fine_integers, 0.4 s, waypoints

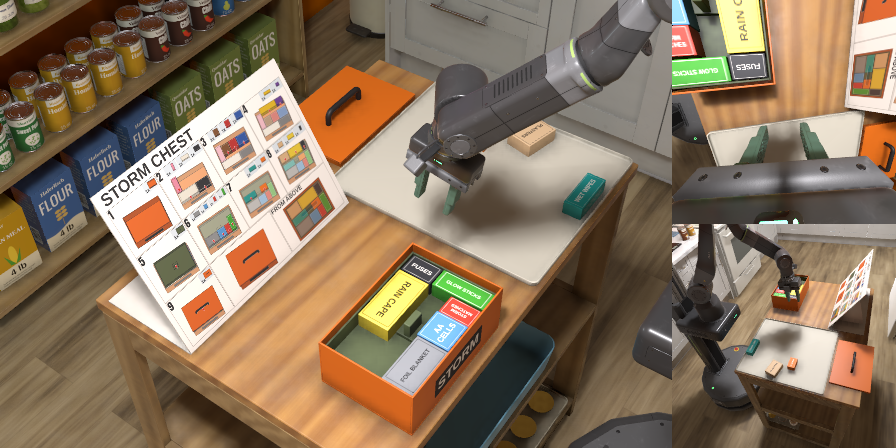R 529 142 151, 17 -1 -99, 99 0 17, 45. Camera -39 1092 1215, 44 -54 -71, -80 -60 -4
52854,14177,15115,21355,21276,1742,4489

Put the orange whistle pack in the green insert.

56694,55,15162,21784,21621,910,4489
